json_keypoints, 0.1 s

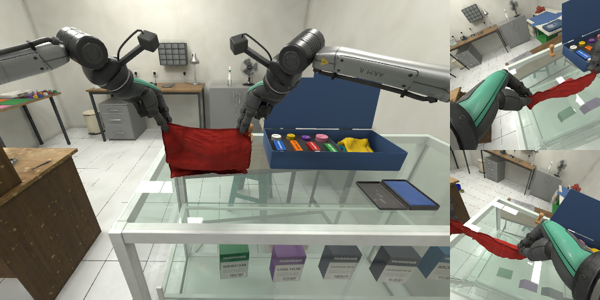R 612 -46 181, 4 35 -94, 100 -1 3, 0, tips 14 40 125, 24 46 124, 5 46 125, -10 43 56, -22 42 51. L 607 147 186, 3 -34 -94, -100 1 -4, 0, tips 15 -40 125, 24 -50 125, 6 -48 125, -10 -43 56, -22 -41 51. Base. Head 0 23. Camera 130 0 367, 89 0 -46, 0 -100 0
{"right": {"points": [607.6, -87.9, 293.6, 601.9, -46.1, 180.8, 621.9, -46.3, 181.5], "thumb": [14.2, 39.7, 125.1], "index": [24.1, 46.3, 124.3], "middle": [4.9, 46.0, 125.3], "ring": [-10.5, 43.3, 55.7], "little": [-21.8, 41.7, 51.2]}, "left": {"points": [603.2, 187.9, 299.0, 596.9, 147.0, 186.0, 616.9, 146.7, 186.7], "thumb": [15.0, -40.5, 125.1], "index": [23.9, -49.6, 125.5], "middle": [6.0, -48.4, 125.3], "ring": [-10.5, -43.3, 55.7], "little": [-21.9, -41.4, 50.9]}, "base": [0.0, 0.0, 0.000], "head": [-0.002, 0.402]}

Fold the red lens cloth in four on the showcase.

{"right": {"points": [583.1, -87.5, 273.0, 580.9, -45.8, 160.1, 600.8, -46.0, 161.4], "thumb": [16.6, 55.9, 119.6], "index": [21.7, 40.9, 121.9], "middle": [5.0, 39.7, 121.8], "ring": [-10.7, 43.7, 55.3], "little": [-21.3, 41.7, 51.9]}, "left": {"points": [578.3, 189.0, 278.0, 575.6, 148.1, 164.7, 595.6, 147.8, 166.2], "thumb": [16.1, -56.3, 119.8], "index": [21.5, -40.8, 122.5], "middle": [5.7, -42.4, 122.1], "ring": [-10.7, -43.6, 55.4], "little": [-21.4, -41.4, 50.9]}, "base": [0.0, -0.1, 0.000]}
